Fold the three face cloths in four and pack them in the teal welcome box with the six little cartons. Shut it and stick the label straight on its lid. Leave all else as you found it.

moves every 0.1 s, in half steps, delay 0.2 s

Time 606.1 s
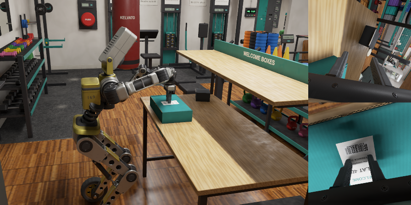C519 R527667732500600500477500597035e512601661 L527651799582553519552415513050e439678799

R490510498
R498508499
R500506500
R500508500
hold
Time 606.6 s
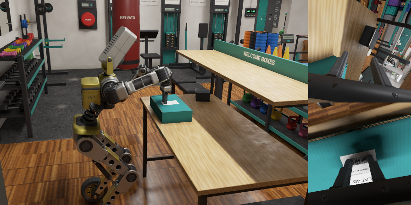C519 R522668731500600500477500597035e512601660 L527651799582553519552415513050e438678799

hold
R504508500
R510506502
R518506503
R522506505 L502500501
R522506505
R522506505
R522506505
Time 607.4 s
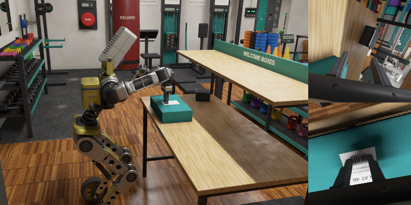C519 R525668731499600500477500597035e513602662 L527650799582553519552415513050e439678799

R522506505
R522506505
R522506505
R522506505
R519506506
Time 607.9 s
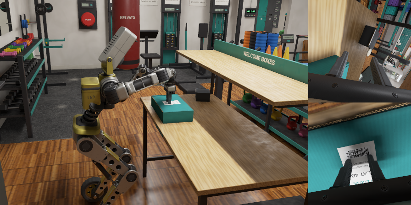C519 R530668732500600500477500597035e513604663 L527650799582553519552415513050e439678799

R519506506
R522506505
R522506505
R522506505
R522506505
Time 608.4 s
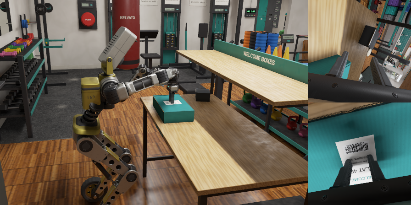C519 R535668733500600500477500597035e512606666 L527650799582553519552415513050e439678799

R522506505
R520506504
R519506506
R516506504
R512506503
